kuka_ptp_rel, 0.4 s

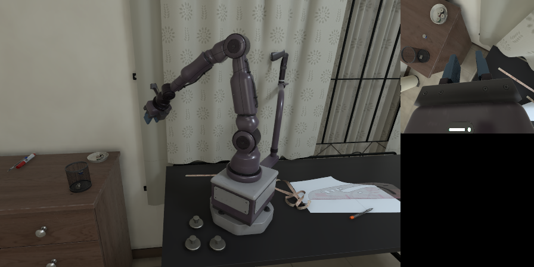R joints -10 5 4 122 -52 17 -112, 425 61 318, 68 -7 -73, -14 -99 -4, 34. Camera -315 661 607, 58 -73 -36, -78 -62 1

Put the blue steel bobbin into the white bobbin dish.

PTP_REL {A1 -10.23, A2 13.98, A3 -9.93, A4 -9.45, A5 -20.83, A6 -10.50, A7 16.84}
